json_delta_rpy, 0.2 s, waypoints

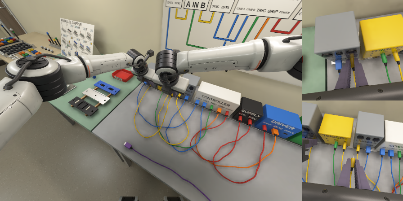R 547 -107 110, 43 -25 -87, -51 -86 0, 12. L 695 0 50, 43 -26 -87, -52 -86 0, 11. Base. Head 0 48. Camera 149 0 500, 67 0 -74, 0 -100 0

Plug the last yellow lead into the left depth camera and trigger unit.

{"right": {"grip": 0.00}, "left": {"position": {"x": 1.0, "y": -0.1, "z": 1.0}, "grip": 0.20}, "head": {"pan": 0.1, "tilt": 0.0}}
